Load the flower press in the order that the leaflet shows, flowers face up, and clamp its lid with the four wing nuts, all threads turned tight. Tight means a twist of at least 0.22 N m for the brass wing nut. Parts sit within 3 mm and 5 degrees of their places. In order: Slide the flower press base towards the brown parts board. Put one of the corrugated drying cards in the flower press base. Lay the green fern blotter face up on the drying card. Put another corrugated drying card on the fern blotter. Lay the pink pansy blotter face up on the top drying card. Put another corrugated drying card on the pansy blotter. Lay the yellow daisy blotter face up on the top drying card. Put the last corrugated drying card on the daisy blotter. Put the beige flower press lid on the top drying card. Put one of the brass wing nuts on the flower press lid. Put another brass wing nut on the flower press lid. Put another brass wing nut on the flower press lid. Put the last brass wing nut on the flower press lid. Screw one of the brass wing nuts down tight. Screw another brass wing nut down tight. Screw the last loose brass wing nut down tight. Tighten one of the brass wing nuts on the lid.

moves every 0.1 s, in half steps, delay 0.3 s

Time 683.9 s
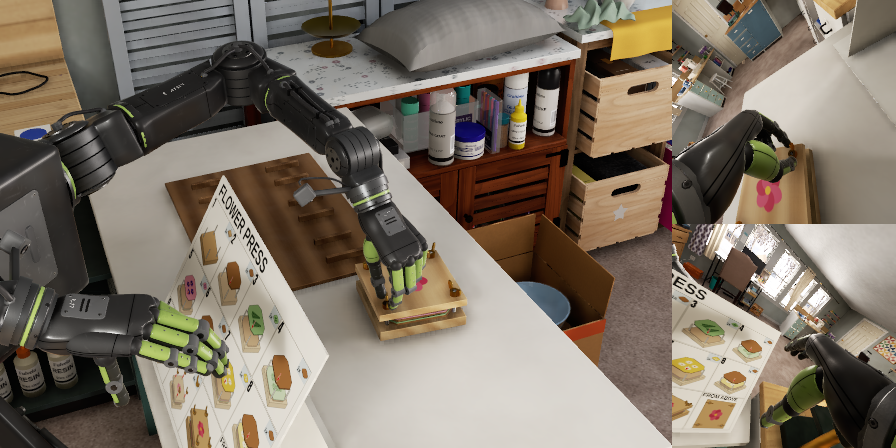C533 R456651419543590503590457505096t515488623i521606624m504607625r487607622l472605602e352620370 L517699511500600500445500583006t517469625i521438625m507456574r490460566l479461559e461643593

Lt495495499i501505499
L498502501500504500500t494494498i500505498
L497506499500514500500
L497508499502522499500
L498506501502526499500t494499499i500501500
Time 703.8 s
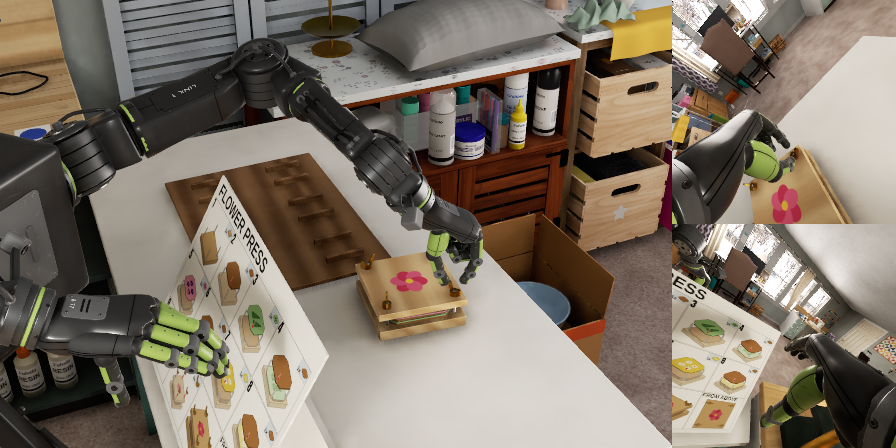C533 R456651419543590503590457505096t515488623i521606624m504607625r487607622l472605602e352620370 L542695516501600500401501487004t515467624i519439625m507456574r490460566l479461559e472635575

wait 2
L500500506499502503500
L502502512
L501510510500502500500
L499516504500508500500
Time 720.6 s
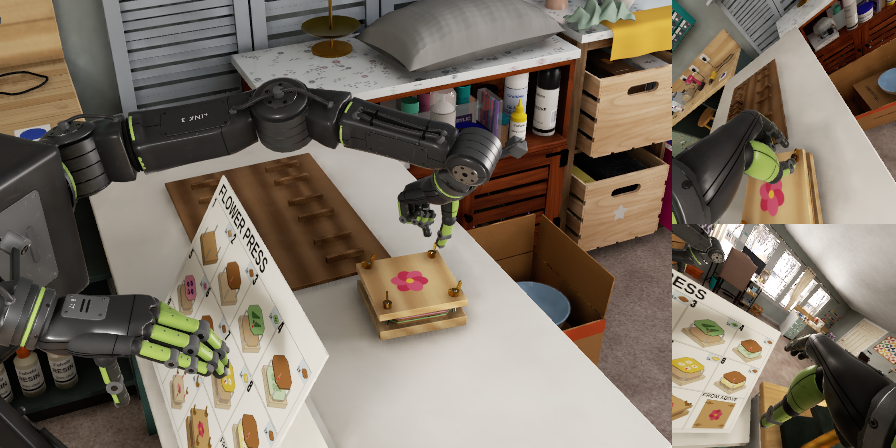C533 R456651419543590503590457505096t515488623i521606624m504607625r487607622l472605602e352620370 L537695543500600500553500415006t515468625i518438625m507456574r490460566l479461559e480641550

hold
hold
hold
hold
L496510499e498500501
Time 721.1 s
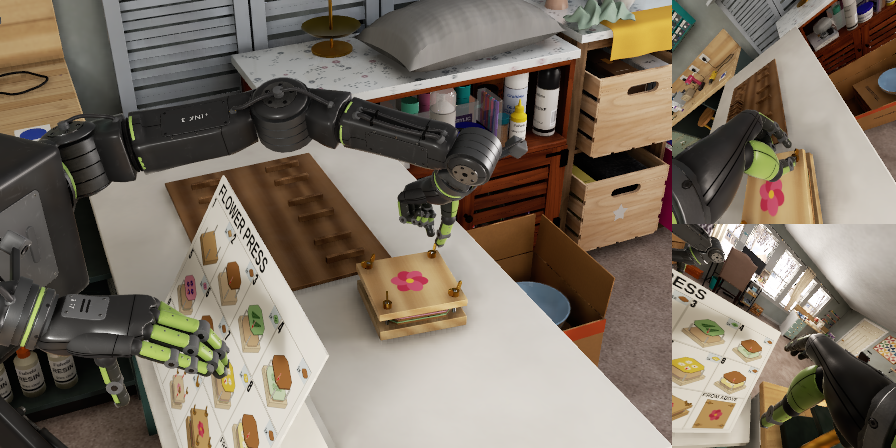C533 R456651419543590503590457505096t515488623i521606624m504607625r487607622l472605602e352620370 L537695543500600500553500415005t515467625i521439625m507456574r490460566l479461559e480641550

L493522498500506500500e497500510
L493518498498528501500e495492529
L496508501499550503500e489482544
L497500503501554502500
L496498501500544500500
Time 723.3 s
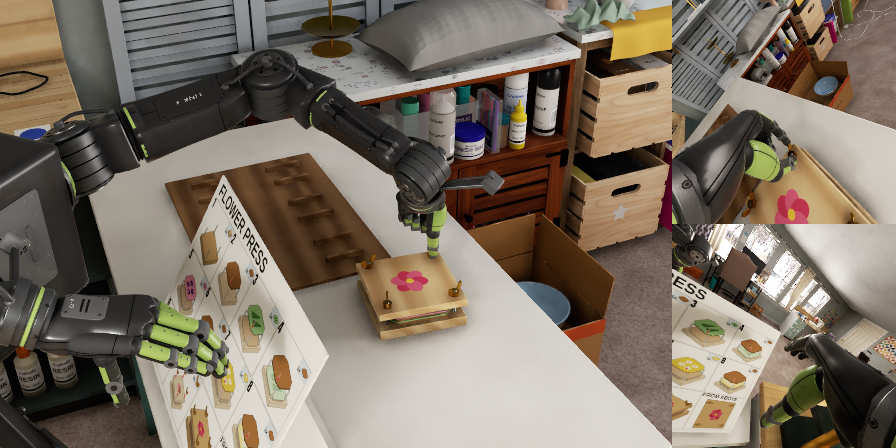C533 R456651419543590503590457505096t515488623i521606624m504607625r487607622l472605602e352620370 L537700543501600500487500401007t517466623i521433626m507456574r490460566l479461559e476637567

L494500502501506502500t496500501
L497500503500516500500t499504503
L497502503500524500500t500506504e491492518
L496502501500516500500t500505503
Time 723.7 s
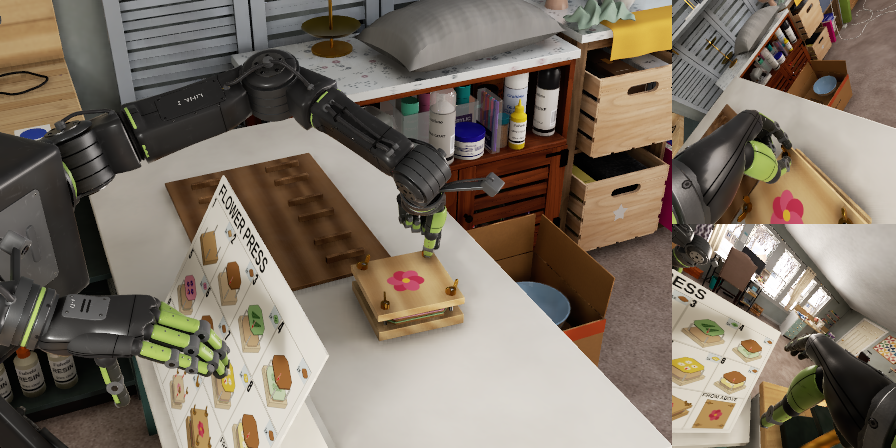C533 R456651419543590503590457505096t515488623i521606624m504607625r487607622l472605602e352620370 L537700543500600500484500401000t510465623i521443623m507456574r490460566l479461559e475637567

Lt501503501
Lt501499498
Lt500505498
Lt499504497
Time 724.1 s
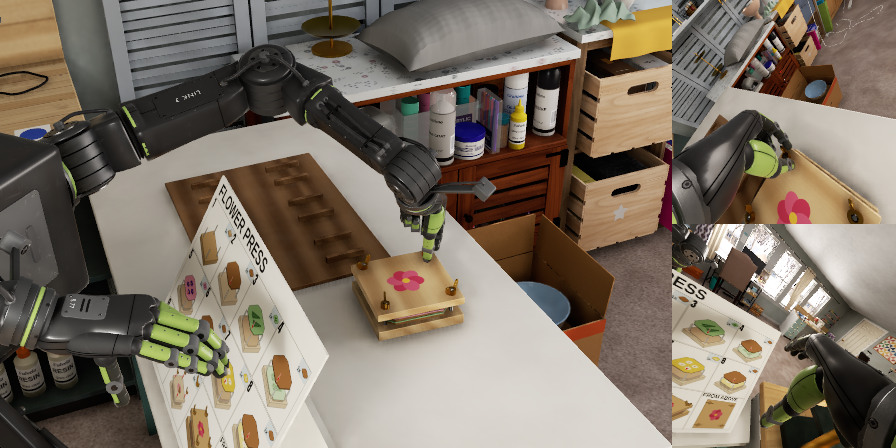C533 R456651419543590503590457505096t515488623i521606624m504607625r487607622l472605602e352620370 L537701544500600500475500403005t512470627i521444623m507456574r490460566l479461559e474636570

L498494501500494500500t502501499i496494502
L500488500500466500500i494492502
L500482500499440498500i495493502
L497480499502432499500
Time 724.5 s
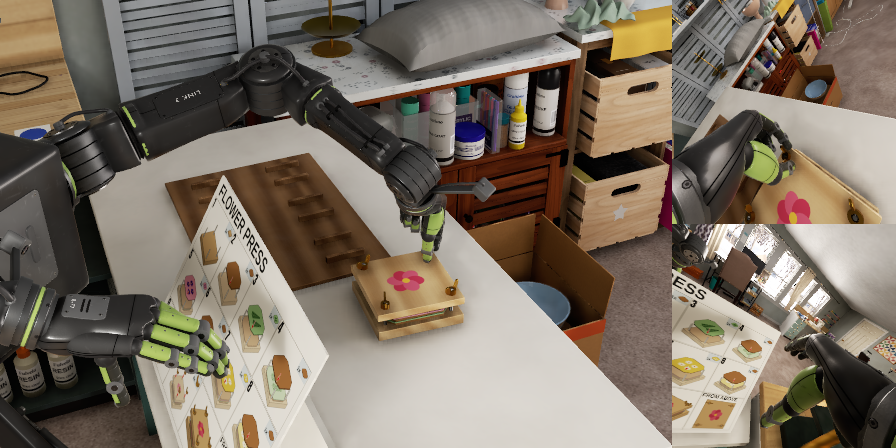C533 R456651419543590503590457505096t515488623i521606624m504607625r487607622l472605602e352620370 L537701544500600500476500403008t513473624i520442624m507456574r490460566l479461559e474636570

L497478499502436499500i498498500
L499478498500450500500i498498500
L500478500499466498500
L501486502499480498500i499500500
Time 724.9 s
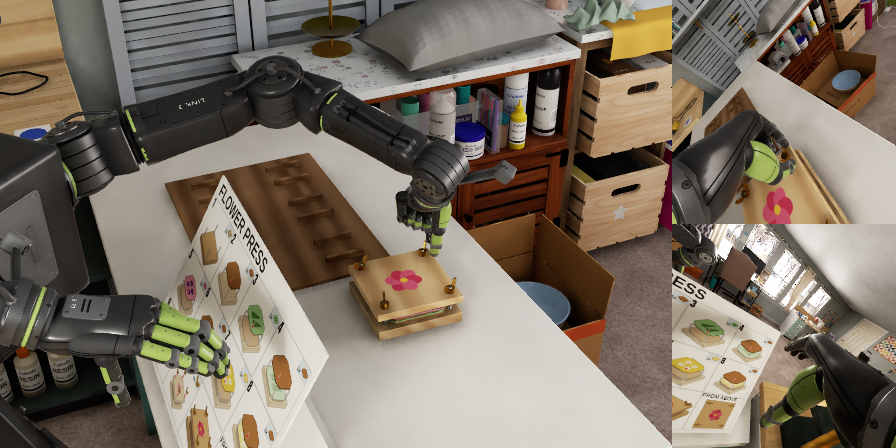C533 R456651419543590503590457505096t515488623i521606624m504607625r487607622l472605602e352620370 L537697543500600500526500404010t515471624i515435625m507456574r490460566l479461559e478638559

L500496500500488500500i500501500
L500500500500490500500
L498500501500490500500
hold
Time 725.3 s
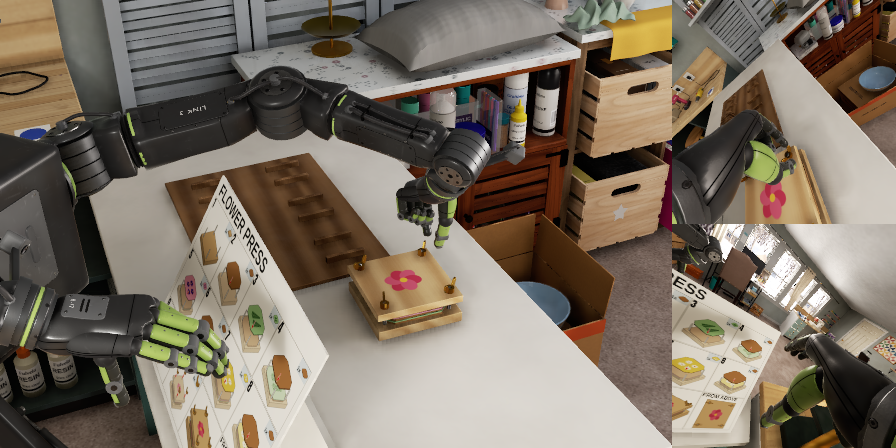C533 R456651419543590503590457505096t515488623i521606624m504607625r487607622l472605602e352620370 L537695543500600500540500408010t515471624i515435626m507456574r490460566l479461559e479639554

hold
hold
hold
hold
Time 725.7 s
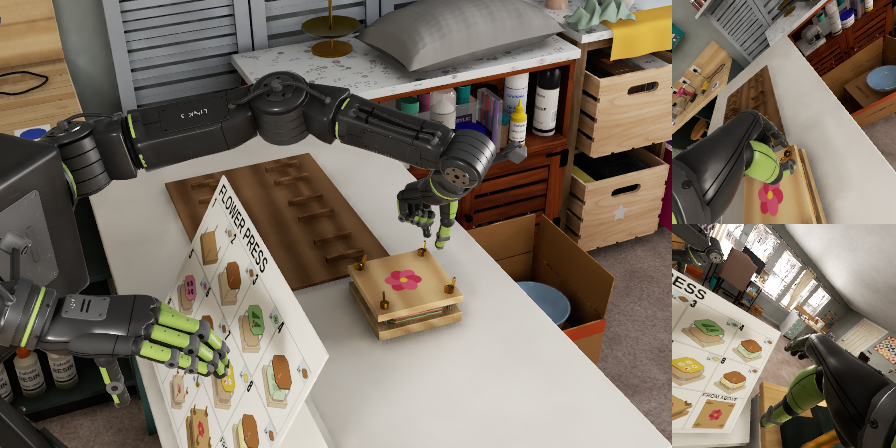C533 R456651419543590503590457505096t515488623i521606624m504607625r487607622l472605602e352620370 L537695543500600500544500410010t515471624i515435626m507456574r490460566l479461559e480640553

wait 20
L494496502500494500500
L490494501502488499500e500494494
L486494503502482499500e498492494
L482494504499478498500e498490501
L484494503499480498500e498492501
L489494504500486500500e499496498
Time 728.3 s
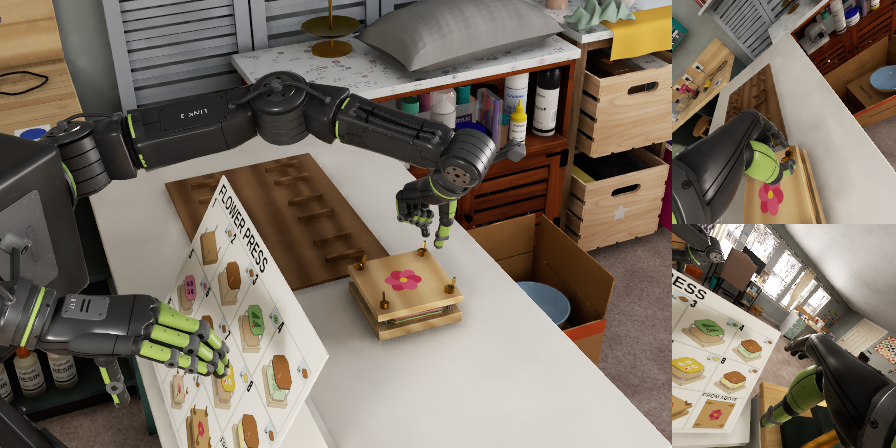C533 R456651419543590503590457505096t515488623i521606624m504607625r487607622l472605602e352620370 L536695544500600501549501413010t515471624i515435626m507456574r490460566l479461559e480639552

L492496503500492500500e501494496
L496498499e499498498
hold
hold
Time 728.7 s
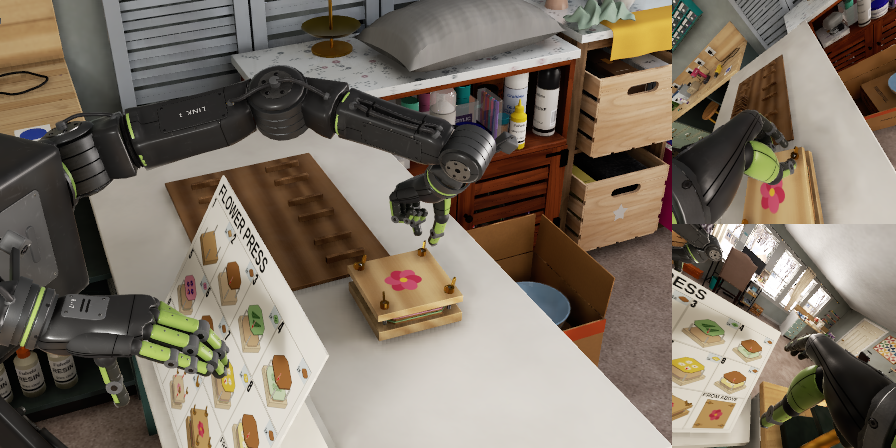C533 R456651419543590503590457505096t515488623i521606624m504607625r487607622l472605602e352620370 L534695544501600501560500420010t515471624i515435626m507456574r490460566l479461559e479637552

hold
hold
hold
hold
hold
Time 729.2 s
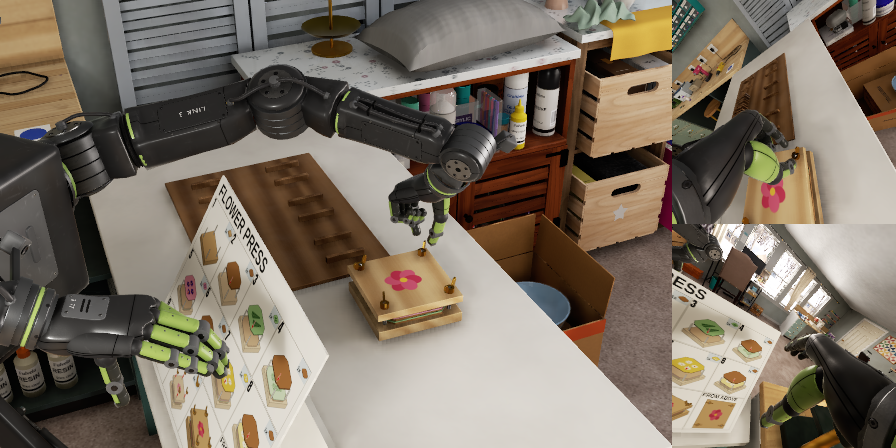C533 R456651419543590503590457505096t515488623i521606624m504607625r487607622l472605602e352620370 L534695544501600501560500420010t515471624i515435626m507456574r490460566l479461559e479637552

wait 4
Lt500499500i502500500
Lt500496500i503504499
Li503504499
Li503503500
Li503501500
hold
Li501500500
hold
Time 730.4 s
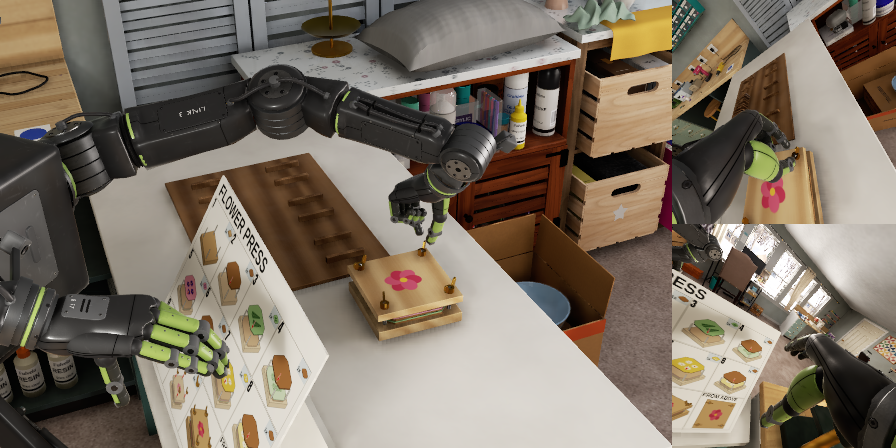C533 R456651419543590503590457505096t515488623i521606624m504607625r487607622l472605602e352620370 L534695544501600501560500420004t515467624i519439625m507456574r490460566l479461559e479637552

hold
L492504501498504501500
L485512501498506501500
L488520502
L494522502500506500500
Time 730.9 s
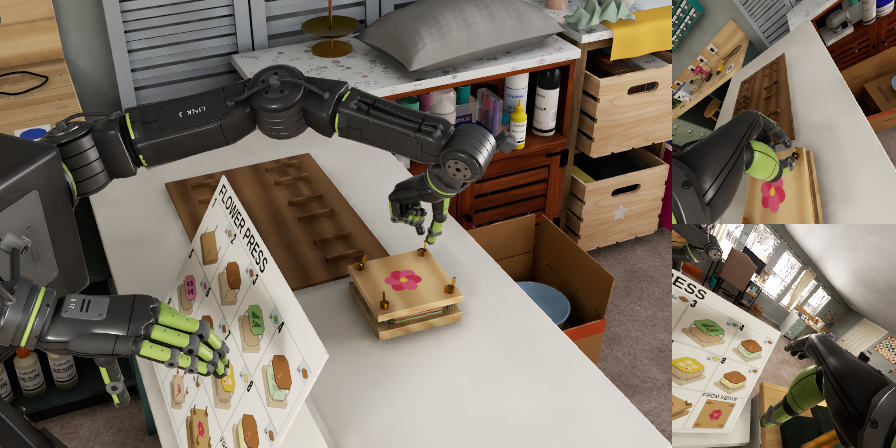C533 R456651419543590503590457505096t515488623i521606624m504607625r487607622l472605602e352620370 L533695544500600500558500419004t515467624i521439625m507456574r490460566l479461559e479637553

L498516501501526502500
L500506500501548502500
L498500501500550500500
L496498501500542500500
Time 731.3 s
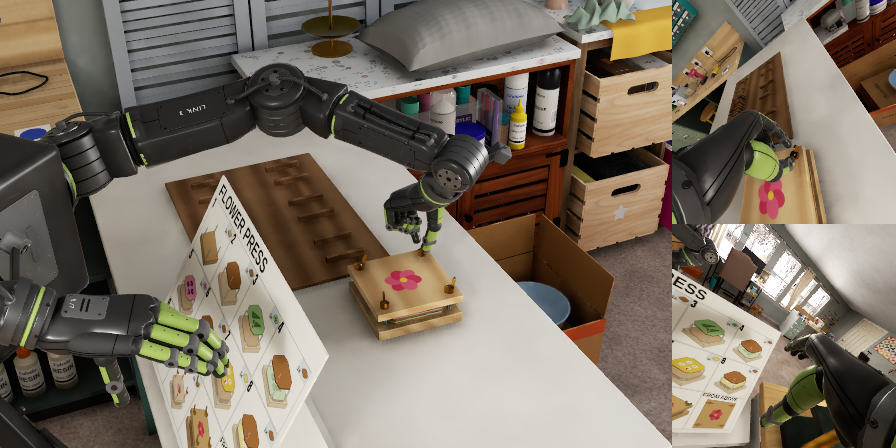C533 R456651419543590503590457505096t515488623i521606624m504607625r487607622l472605602e352620370 L532699544500600500551500414004t515467624i521439625m507456574r490460566l479461559e479638557

L496500501500532500500e492486520
L498502501500524500500t499499500
L497502499500514500500t498498500i501501500
Lt496497500i501502500
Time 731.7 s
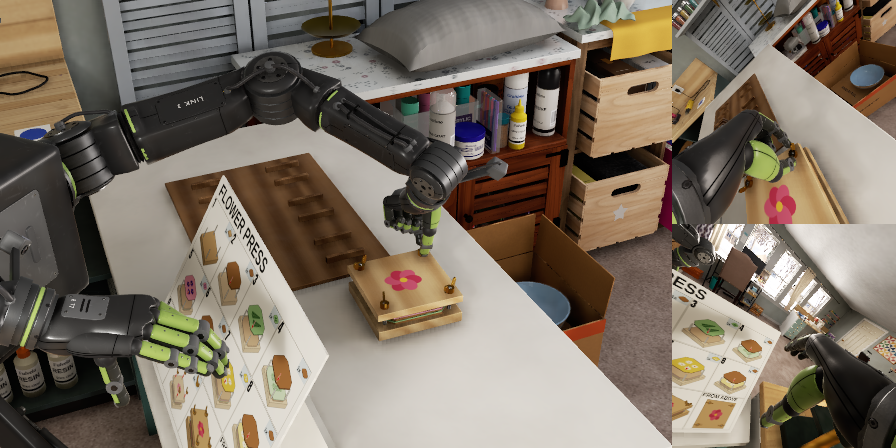C533 R456651419543590503590457505096t515488623i521606624m504607625r487607622l472605602e352620370 L532700545500600500521500402006t517468624i521439625m507456574r490460566l479461559e477635563

L498500501t495496500i501503500
Li501505500
Lt494496498i501506499
L498502501500502500500
L498506501500512500500
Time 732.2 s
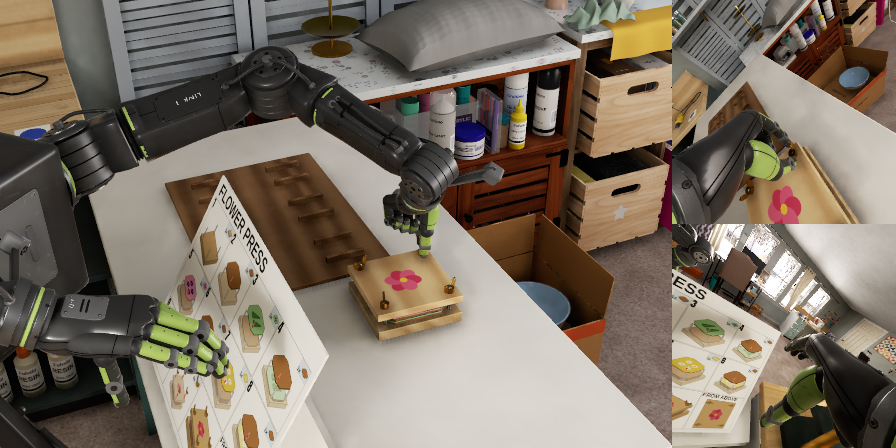C533 R456651419543590503590457505096t515488623i521606624m504607625r487607622l472605602e352620370 L532700545500600500515500401006t518468626i522438626m507456574r490460566l479461559e476634564

L500506500498520501500
L500506500498524501500t493497499i498499499
L500506500500524500500t491496499i497498499
L500506500500516500500t490494498i498498499
Lt488494498i500502499
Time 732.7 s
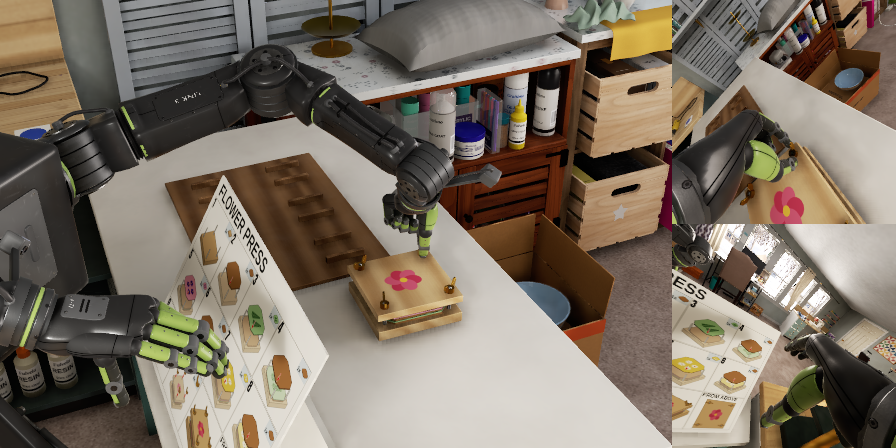C533 R456651419543590503590457505096t515488623i521606624m504607625r487607622l472605602e352620370 L532700545500600500504500400007t519469625i521438626m507456574r490460566l479461559e475634566

Lt488494498i503505499
Lt487495498i503508499
hold
Lt489499499i502504500
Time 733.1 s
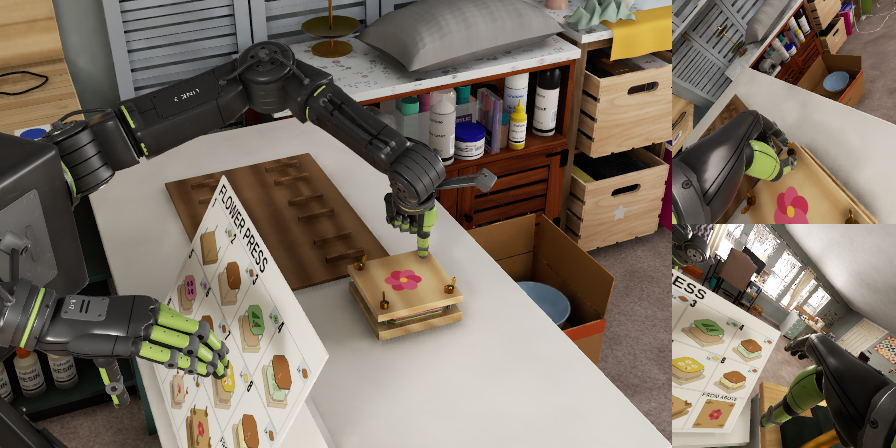C533 R456651419543590503590457505096t515488623i521606624m504607625r487607622l472605602e352620370 L532700544500600500497500400006t518467625i519436625m507456574r490460566l479461559e475634567

Lt487498498i502506499
Lt486497497i502508499
L498506501t485496496i502509498
L498508501500514500500t483494496i501510498
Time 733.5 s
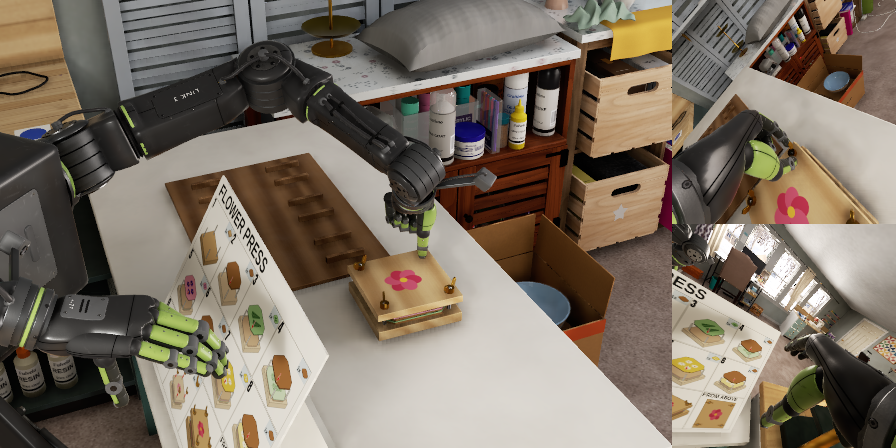C533 R456651419543590503590457505096t515488623i521606624m504607625r487607622l472605602e352620370 L532700545500600500498500400007t518469625i520437626m507456574r490460566l479461559e475634568

L499510498501528502500t483492496i501510497
L499510498499534503500
L499510498499532503500e489510529
L497510499498522501500e494512521
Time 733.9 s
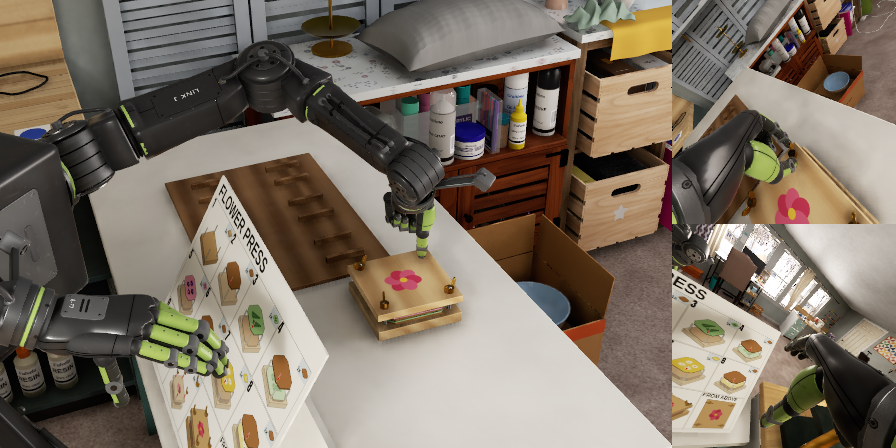C533 R456651419543590503590457505096t515488623i521606624m504607625r487607622l472605602e352620370 L532700545501600500492500400007t517470624i522439626m507456574r490460566l479461559e474634569

L497510497500512500500e497506510
Le501506502
L499510496
hold
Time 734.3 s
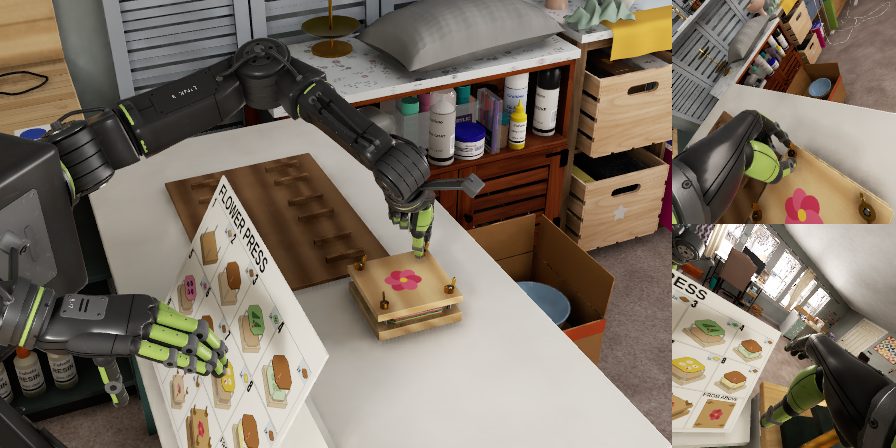C533 R456651419543590503590457505096t515488623i521606624m504607625r487607622l472605602e352620370 L532700545501600500476500403006t516469624i522439626m507456574r490460566l479461559e472634573

hold
hold
hold
hold
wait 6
